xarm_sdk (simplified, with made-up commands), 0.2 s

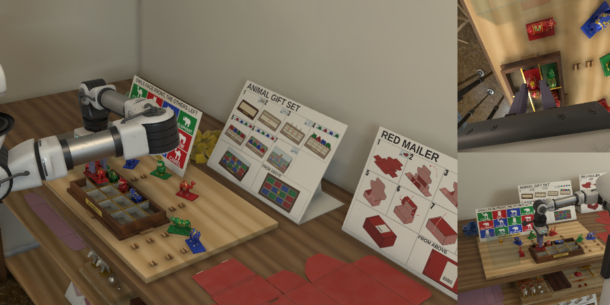R 617 258 96, 0 0 -100, 100 0 0, 25. Base. Camera -77 -1132 913, 58 68 -44, 78 -62 5
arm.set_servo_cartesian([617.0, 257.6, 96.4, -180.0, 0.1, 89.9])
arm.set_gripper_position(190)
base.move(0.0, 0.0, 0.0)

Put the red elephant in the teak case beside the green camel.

arm.set_servo_cartesian([616.3, 256.9, 91.4, -180.0, 0.1, 89.9])
arm.set_gripper_position(11)
